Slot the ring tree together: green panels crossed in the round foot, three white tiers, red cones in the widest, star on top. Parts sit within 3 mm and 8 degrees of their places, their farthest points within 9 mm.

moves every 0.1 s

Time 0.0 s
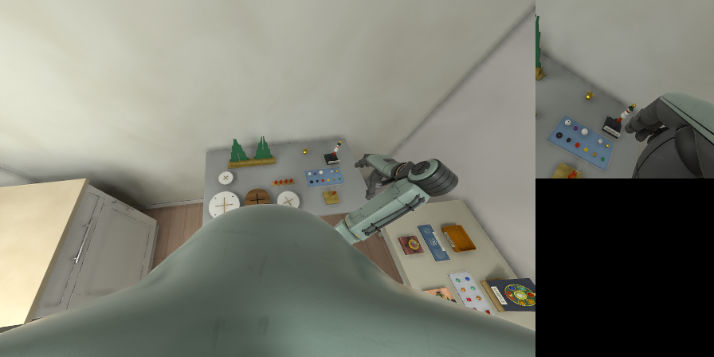C561 R595649328500600500499500600115t519487648i527625649m505626650r484626645e546651266

hold
R495501501
R488502503
R478503506500499500500
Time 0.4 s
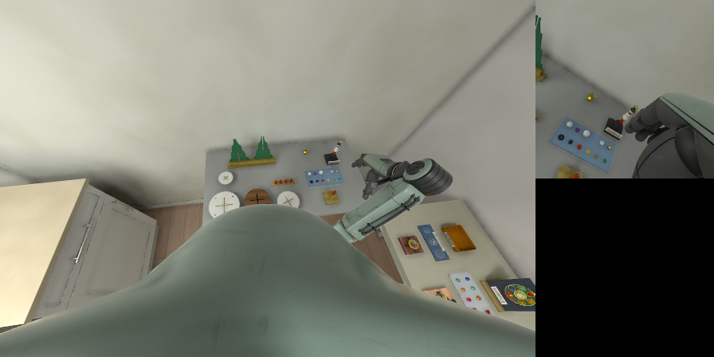C561 R591650329500600500499500600115t519487648i527625649m505626650r484626645e544652266

R467504509
R458505511500499500500
R453506511500498500500
R450505510
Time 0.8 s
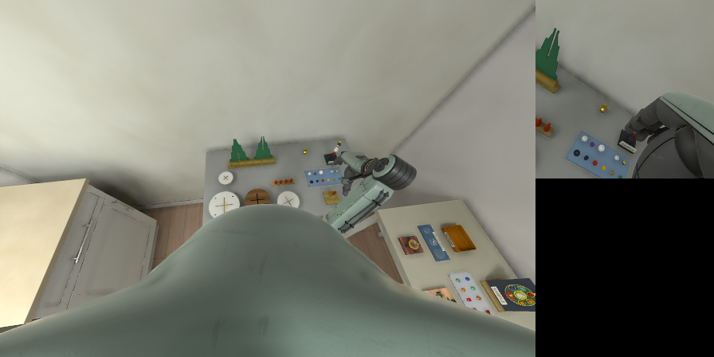C561 R572652334501600500497500600115t519487648i527625649m505626650r484626645e534656266

R449505509500498501500
R449504508500497501500
R449503507500497501500
R449503505500497501500
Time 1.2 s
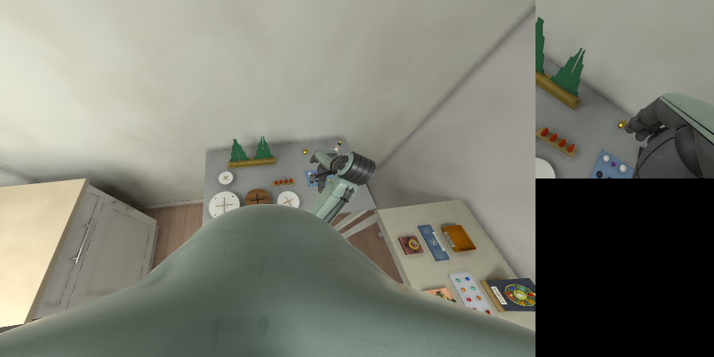C561 R549654337500600499493501600115t519487648i527625649m505626650r484626645e521660263

R449502503501497500500
R448501501501497500500
R448501500500496501500
R449501500500496501500
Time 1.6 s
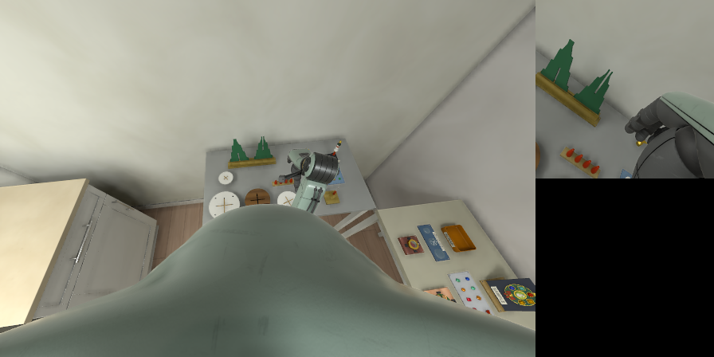C561 R529654338501600500489500599115t519487648i527625649m505626650r484626645e511662259

R449500500500496501500
R449500499500496501500
R448500499500497501500
R448500499500496501500
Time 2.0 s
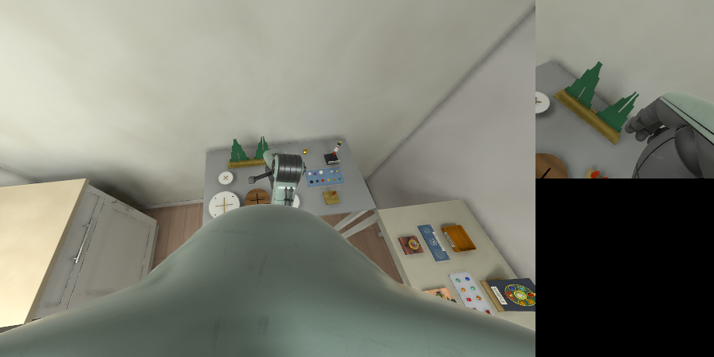C561 R506655337501600500484501599115t519487648i527625649m505626650r484626645e505663255

R449499500500496501500
R449498501500496501500
R449498501500495501500
R449498501500495501500
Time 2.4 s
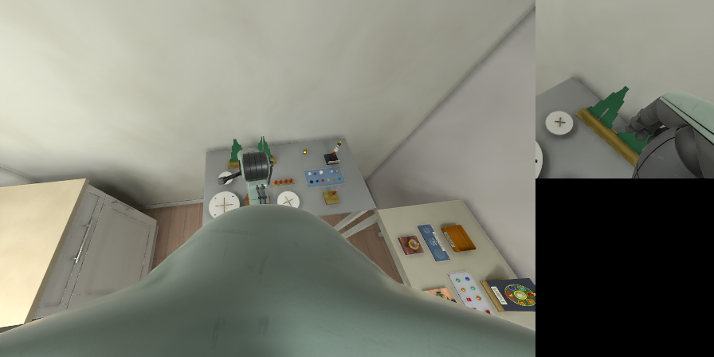C561 R480654337501600500477501597115t519487648i527625649m505626650r484626645e501663256

R448497501500496501500
R448496502500495501500
R449495502500495501500
R449495502500495501500
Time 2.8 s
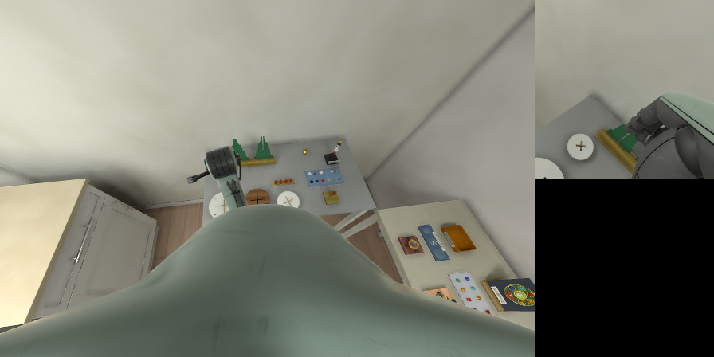C561 R457652338501600499470501595115t519487648i527625649m505626650r484626645e494662261

R449495503501495501500
R452495503501495501500
R458495502500495501500
R468496502
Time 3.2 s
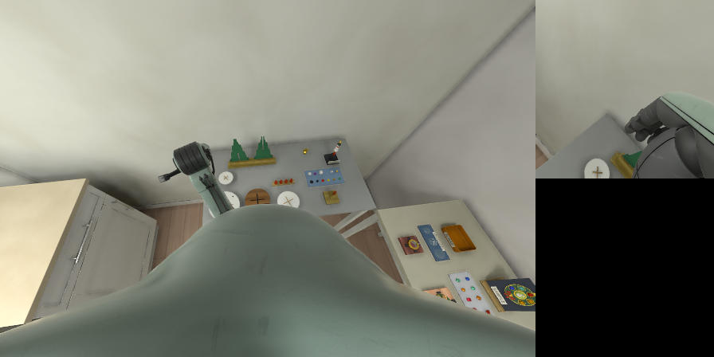C561 R439650339501600500464500593115t519487648i527625649m505626650r484626645e485659267

R479497502500498501500
R489498501
R496500500500499501500
R500500500
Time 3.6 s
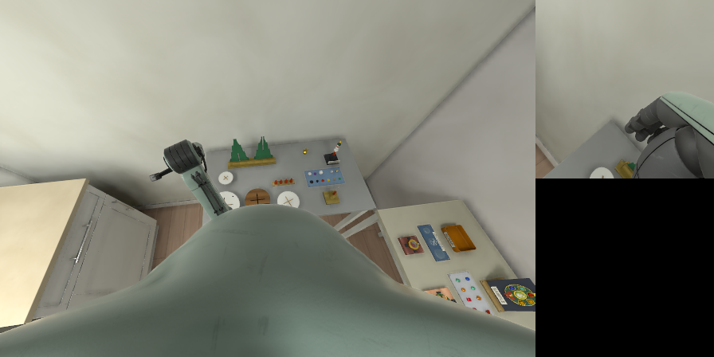C561 R433650340500600500462500592115t519487648i527625649m505626650r484626645e481658269

hold
hold
B500500499
B500500495
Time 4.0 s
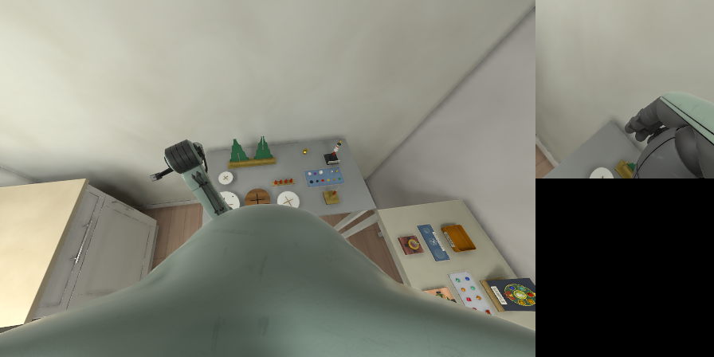C561 R433649340500600500462500592115t519487648i527625649m505626650r484626645e482658269

B500500489
B500500484
B500500479
B500500474
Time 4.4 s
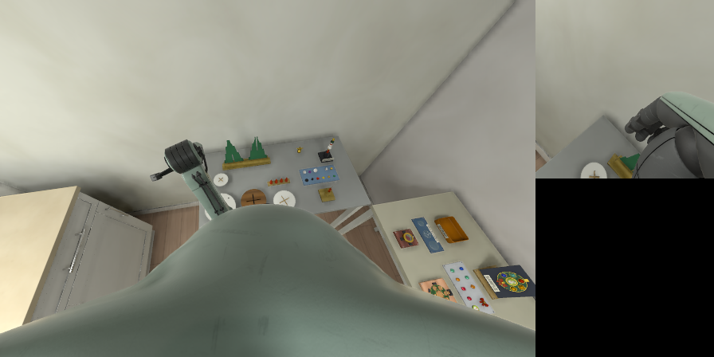C561 R433649340500600500462500592115t519487648i527625649m505626650r484626645e481658269

R501500500 B500500469
B500500465
B500500461
B500500457
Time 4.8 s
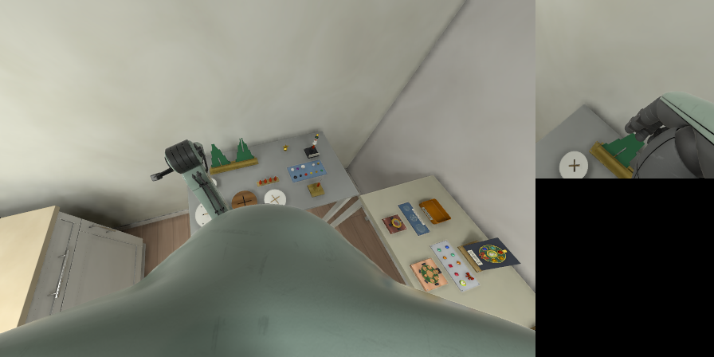C561 R433649340500600500462500592115t519487648i527625649m505626650r484626645e481658269

B500500452
R500500501 B500500449
B500500446
B500500443
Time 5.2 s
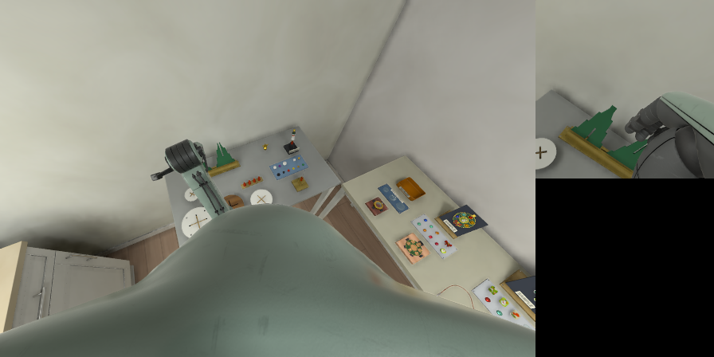C561 R433650340500600500462500592115t519487648i527625649m505626650r484626645e481658269

B500500439
B500500437
R501500500 B500500435
B500500434
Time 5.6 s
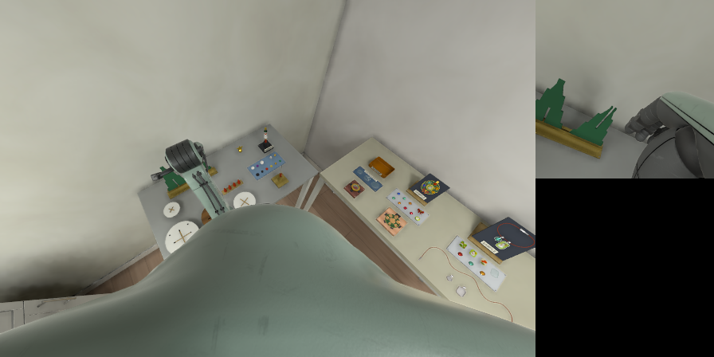C561 R433650340500600500462500592115t519487648i527625649m505626650r484626645e481658269

B500500433
B500500431
B500500430
B500500431
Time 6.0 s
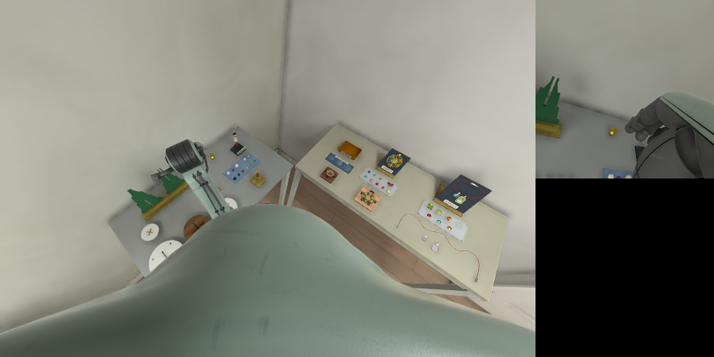C561 R433650340500600500462500592115t519487648i527625649m505626650r484626645e481658269

B500500431
B500500431
B500500432
B500500434
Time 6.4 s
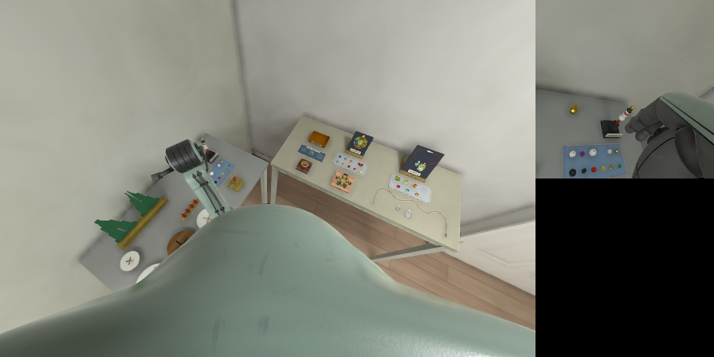C561 R433650340500600500462500592115t519487648i527625649m505626650r484626645e481658269

B500500436
B500500438
B500500440
B500500442
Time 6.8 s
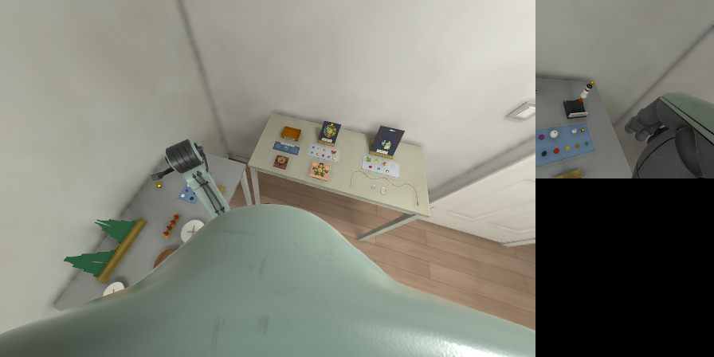C561 R433650340500600500462500592115t519487648i527625649m505626650r484626645e481658269

B500500446
B500500449
B500500453
B500500457
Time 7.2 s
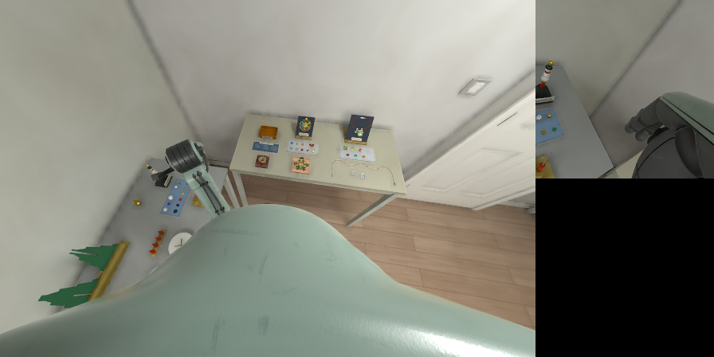C561 R433650340500600500462500592115t519487648i527625649m505626650r484626645e481658269

B500500461
R499500499 B500500465
B500500470
B500500475
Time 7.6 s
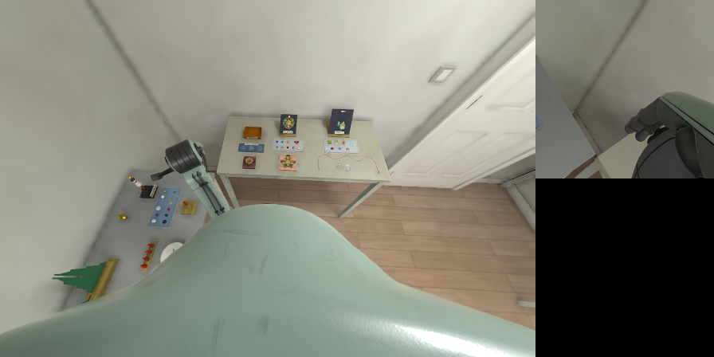C561 R433650340500600500462500592115t519487648i527625649m505626650r484626645e482658269

B500500480
B500500485
B500500490
B500500495
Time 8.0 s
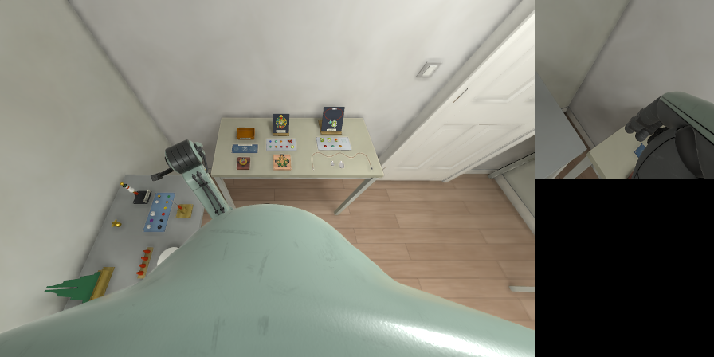C561 R433650340500600500462500592115t519487648i527625649m505626650r484626645e482658269

B503500499
B511500500
R499500501 B522500500
B532500500
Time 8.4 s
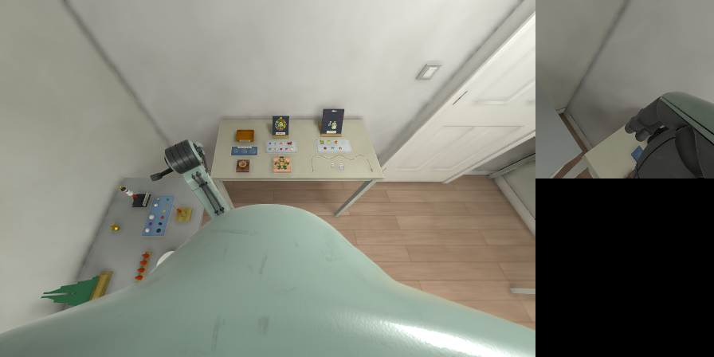C560 R433649340500600501462500592115t519487648i527625649m505626650r484626645e482658271

B541500500
B548500500
B553500500
B556500500
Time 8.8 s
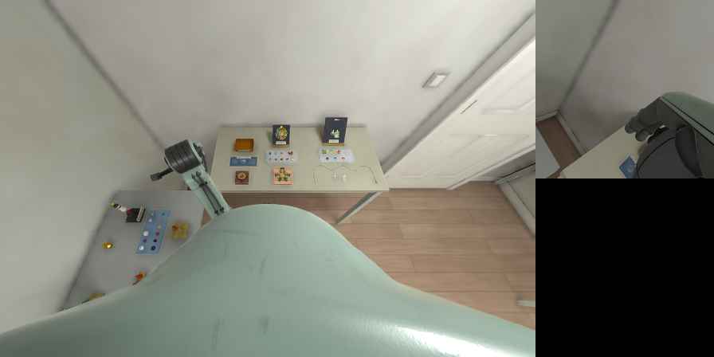C561 R433649340500600500462500592115t519487648i527625649m505626650r484626645e482658266

B557500500
B556500500
B552500500
B547500500
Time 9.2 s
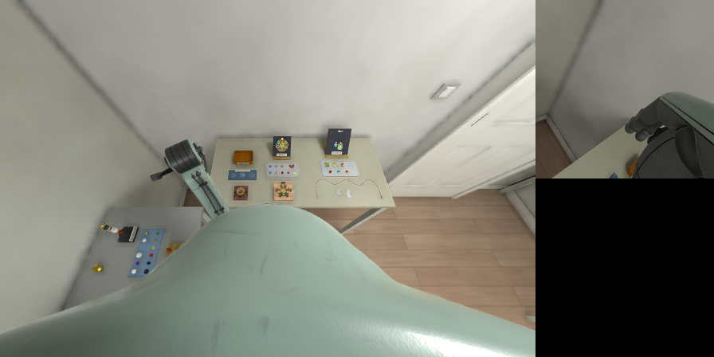C561 R433650339500600500462500592115t519487648i527625649m505626650r484626645e482658266

B540500500
B532500500
B521500500
B511500500
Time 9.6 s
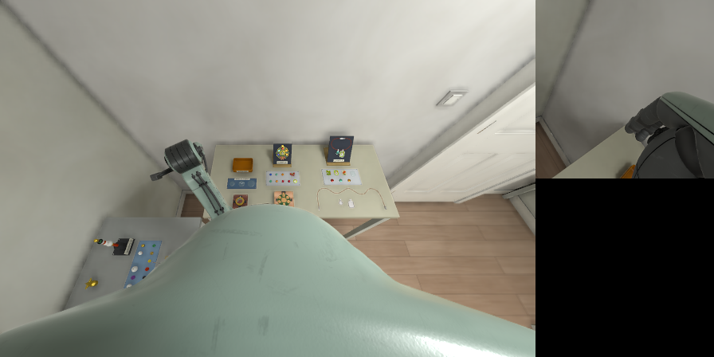C561 R433650339500600499462501592115t519487648i527625649m505626650r484626645e482658267

B503500502
B499500506
B499500512
R500500500 B500500519
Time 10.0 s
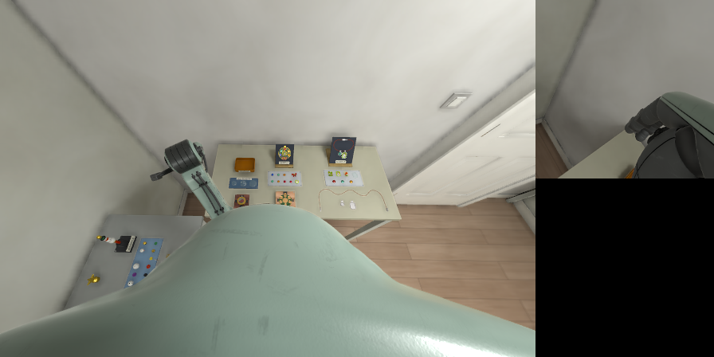C561 R433649340500600500462500592115t519487648i527625649m505626650r484626645e482658270

B500500525
B500500530
R499500498 B500500535
B500500540
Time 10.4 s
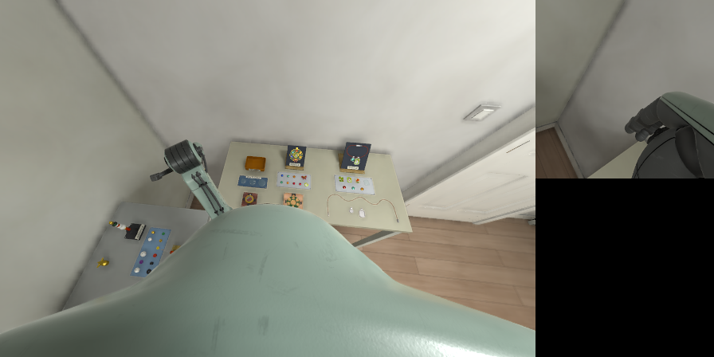C561 R433650339500600500462500592115t519487648i527625649m505626650r484626645e482658269

B500500545
B500500550
R500500501 B500500553
B500500557
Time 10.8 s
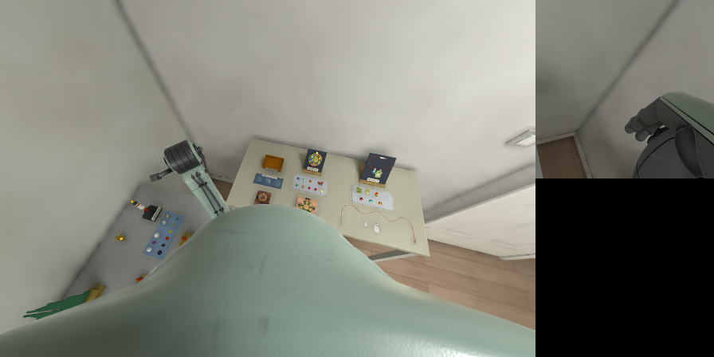C561 R433650339500600500462500592115t519487648i527625649m505626650r484626645e483658269

B500500560
B500500563
B500500565
B500500567
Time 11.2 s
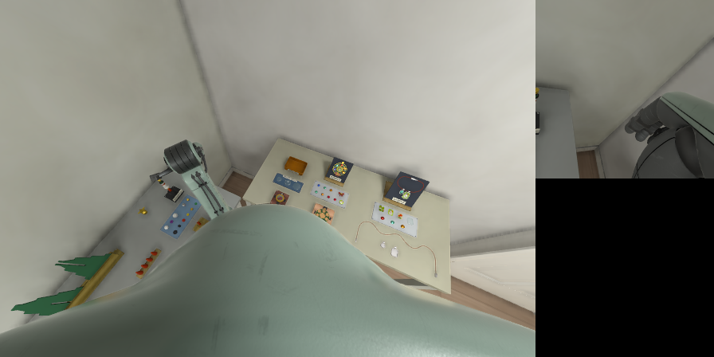C561 R433649339500600500462500592115t519487648i527625649m505626650r484626645e483658270

B500500568
B500500568
B500500568
B500500568
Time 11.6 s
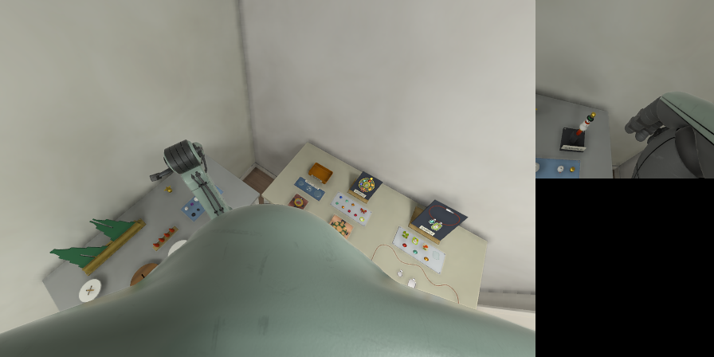C561 R433649339500600500462500592115t519487648i527625649m505626650r484626645e482658269

B500500568
B500500566
B500500563
B500500560
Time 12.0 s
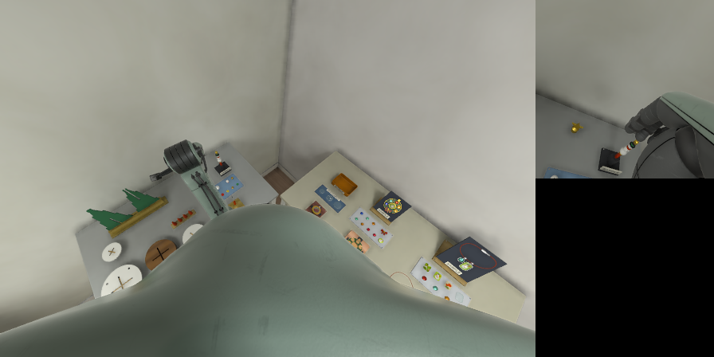C561 R433649339500600500462500592115t519487648i527625649m505626650r484626645e483658270

B500500558
B500500555
B500500551
B500500546
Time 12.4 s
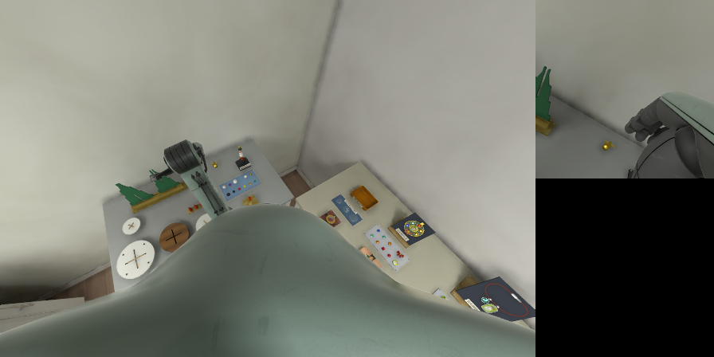C561 R433649339500600500462500592115t519487648i527625649m505626650r484626645e482658269

B500500541
B500500536
B500500531
B500500525
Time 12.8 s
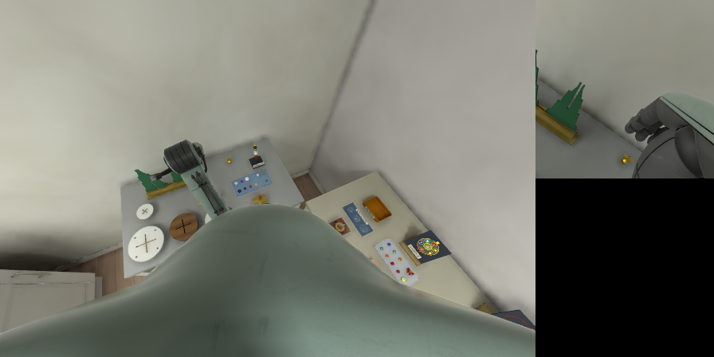C561 R433649339500600500462500592115t519487648i527625649m505626650r484626645e482658269

B500500520
R501500500 B500500514
B500500508
R501500501
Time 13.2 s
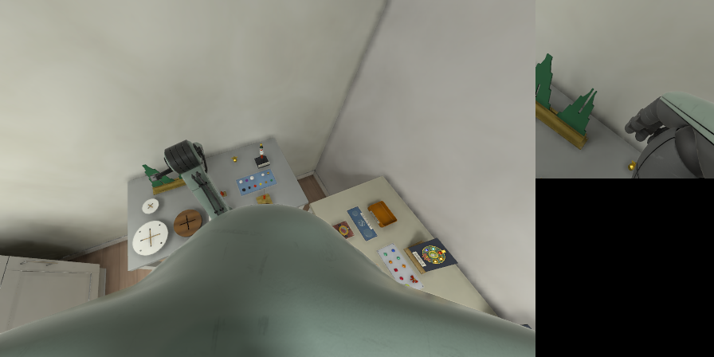C561 R433649339500600500462500592115t519487648i527625649m505626650r484626645e482658269

hold
hold
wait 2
Ri501500500r500494501
Ri502500500m501500500r500468498
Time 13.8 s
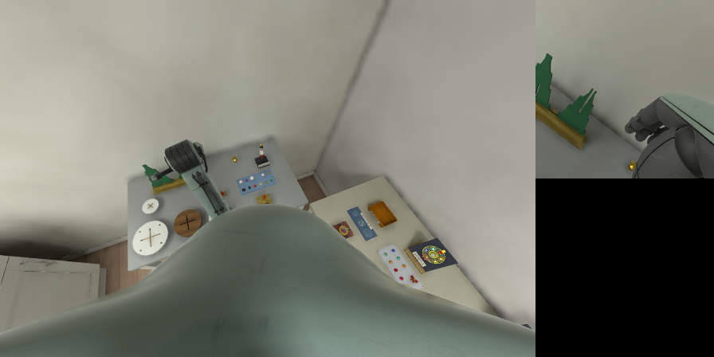C561 R433650340500600500462500592115t519487648i528625649m505626650r484625646e482658269

Ri503500500m502500500r501431472
Rm503500500r503433442
Rr505465443
Rr502492468
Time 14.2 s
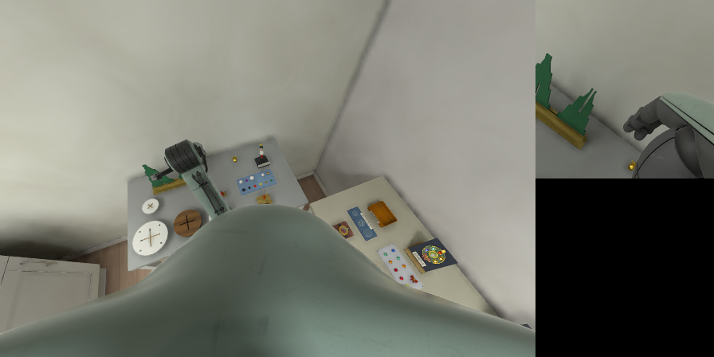C561 R433650340500600500462500592115t519487647i530625649m508626650r487548592e482658269

Rr500498491
Rr500500495
R498501502t500503501i500495501m500497500
R493503506t500506501i500491501m500494500
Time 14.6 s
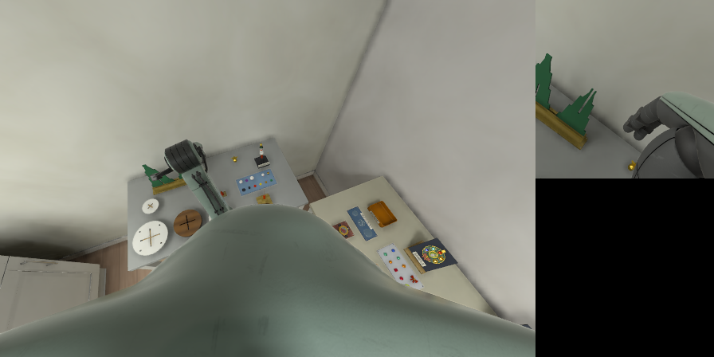C561 R433650340500600500462500592115t520488648i530623650m508625650r487549581e481658269

R486505512t500509501i500489500m500491500r500500499
R478507520t500510500i500490500m500490500
R471509527t500510500i500491500m500489500
R467510531t500510500i500490500m500489500
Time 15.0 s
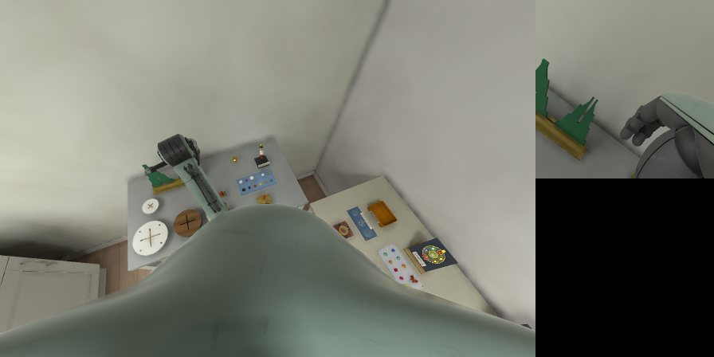C561 R423653348501600499462501592092t520500649i530609650m508612650r487549580e477655274

R464511533t500510500i500490500m500490500
R463511533501501501500t500511500i500490500m500490500
R463512532t500511500i500490500m500490500
R463515531501501501500t500510500i500489500m500489500
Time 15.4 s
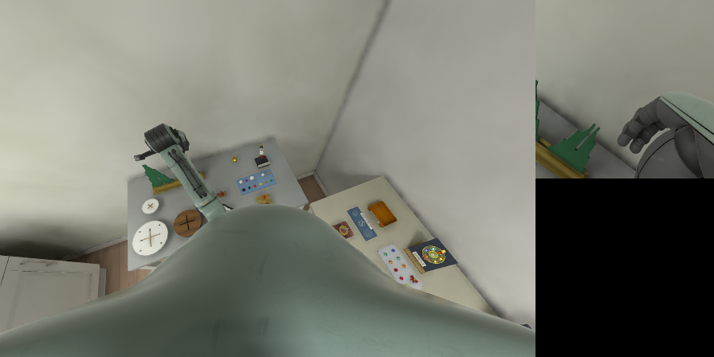C561 R407658363501600499462501593065t520513649i530596650m508599650r487549580e468649282

R464518529t500510500i500490500m500489500
R468519524t500509500i500495500m500494500
R475517518502501501500t500502500i500497500m500495500
R483513512t500503500m500496500
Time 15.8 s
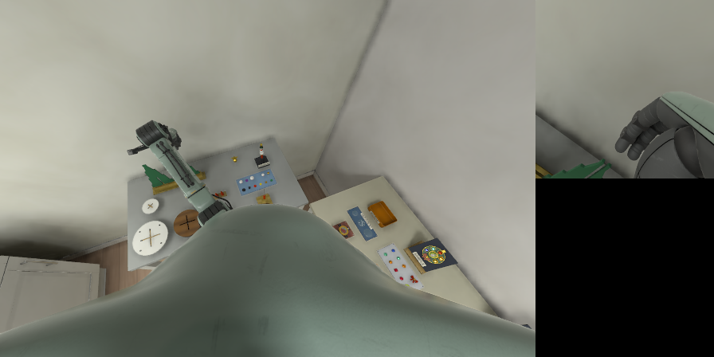C561 R394666373501600499463501593045t520524649i530587650m508589650r487549580e461642288

R490508507t500500499m500499500
R495503503t500507499i500496499m500497499r500500499
Rt500502500i501500500m500499500r499500500
R500500500500500500500t500502500i500499500m500498500
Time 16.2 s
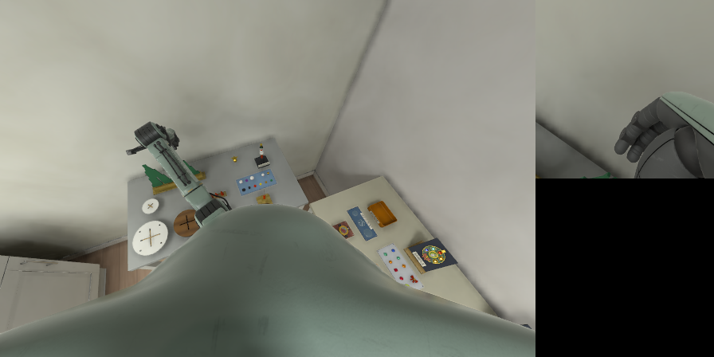C561 R390668375500600500464500593038t520528648i530584650m508585649r487548579e459641289

Rt500499500i500502500m500501500r500500501
Ri500501500
R501503499t500501500i500497500m500497500
R501510499t500503500i500496500m500496500
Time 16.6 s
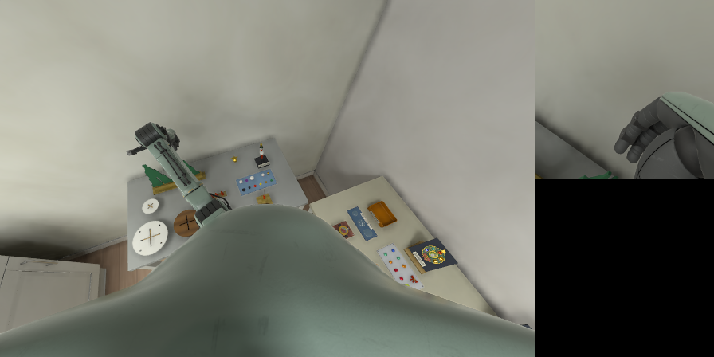C561 R391669375500600500464500593037t520527648i531584650m508584650r487548580e460641289

R500519499i500495500m500496500
R500529499t500503500i500495500m500496500
R501535499t500503500i500495500m500496500
R501536500i500495500m500496500
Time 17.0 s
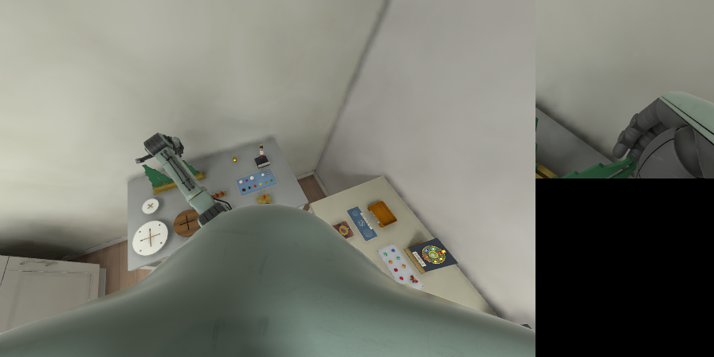C561 R391682375501600500464500593028t520531648i531577650m508579650r487548580e462644286

R500532500t499503500i500495500m500496500
R500524499t499503500i500495500m500496500
R500515499t500503500i500495500m500496500
R500506500t500503500i500495500m500496500
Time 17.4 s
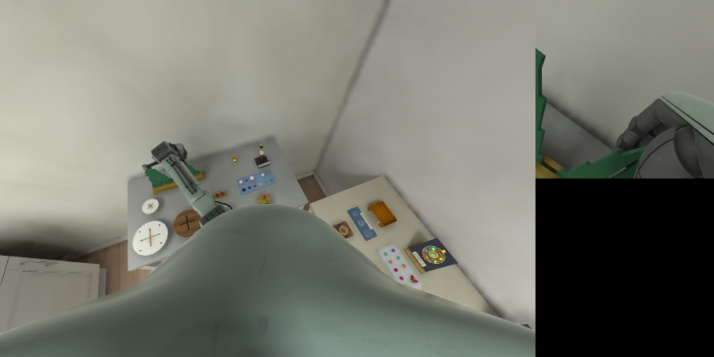C561 R391691375500600500464500593020t519534648i531572650m508574650r487548580e463645285

Rt500504500i500495500m500496500
Ri500495500m500496500
Rt500504500i500495500m500495500
Rt500504500i500495499m500495500
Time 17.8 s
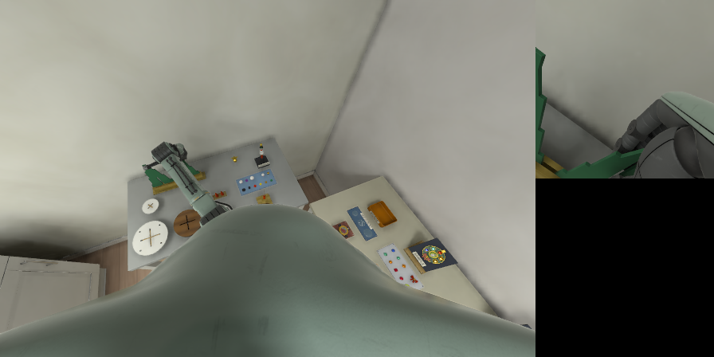C561 R391692375500600500464500593009t520539648i531565650m508568650r487548580e463645285

Ri500496499m500495500
Rt500504500i500499500m500495500
Rt500504500m500496500
Rm501500500
Rt500504499i499496499m500497499r500500499
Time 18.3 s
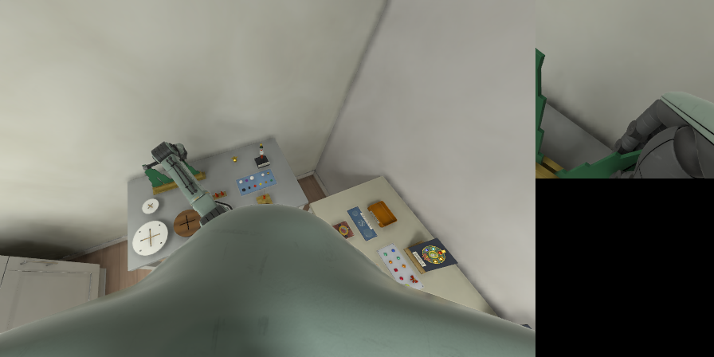C561 R391692375500600500464500593003t520543649i531565650m509565650r487548580e463645285

Rt501511496i498492497m499494496r500500496
R500500499t502517494i497490496m498490495
Rm499491495r500500496
Rt502517494i498490496m499491495r500500497
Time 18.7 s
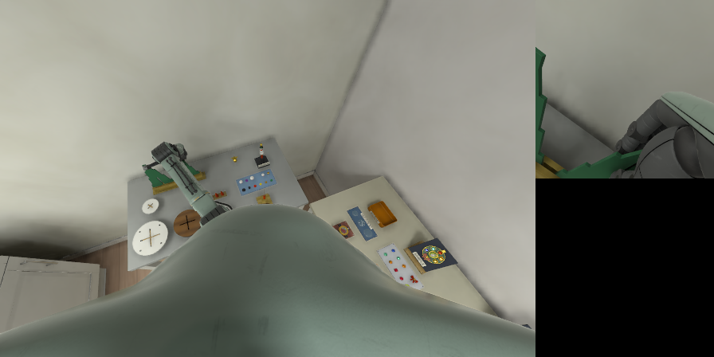C561 R391692375500600500464500593000t519544648i530563650m508563649r487549575e463645285

Rr500500497
Rr500500497
R500496499m500491496r500501497
R500491499
